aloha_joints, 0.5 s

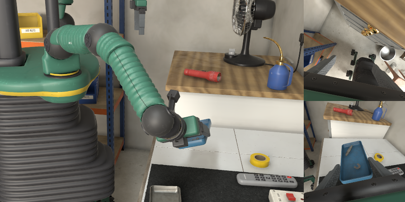R joints 66 71 -6 50 54 96 23, 423 -579 144, 56 64 -52, 83 -43 36, 84. L joints 1 4 -3 107 0 69 -4, 418 219 308, 0 0 -100, 0 -100 0, 110. Torso joints 583. Base. Camera 101 -1425 606, 22 90 -37, 98 -22 3
[0.009, 0.066, -0.060, 1.873, 0.005, 1.203, -0.071, 1.00, 1.154, 1.236, -0.101, 0.872, 0.947, 1.677, 0.406, 0.76, 0.583, 0.000, 0.000, 0.000]

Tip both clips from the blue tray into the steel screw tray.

[0.010, 0.068, -0.061, 1.872, 0.005, 1.203, -0.072, 1.00, 1.336, 1.218, -0.112, 0.851, 0.992, 1.602, 0.108, 0.67, 0.583, 0.000, 0.000, 0.000]
